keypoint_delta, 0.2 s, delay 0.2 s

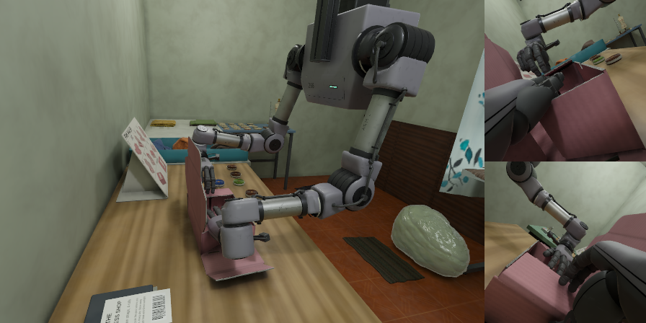R -100 393 852, 15 86 -49, 27 -51 -82, 47, tips 15 16 124, 23 78 126, 5 78 125, -11 40 66, -27 38 59. L -22 472 678, -4 88 47, 36 45 -82, 28, tips 52 -105 74, 30 -143 97, 5 -153 102, -20 -145 97, -44 -122 85. Base. Camera 1256, 2 31 95, 100 -6 0

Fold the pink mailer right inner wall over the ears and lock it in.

R508500481499502507498512512t500501500i500500500m500499500r500500500l500500500 L506508499502501501498495508t506503500i500500501m500500500r500500500l500500500 B500500500
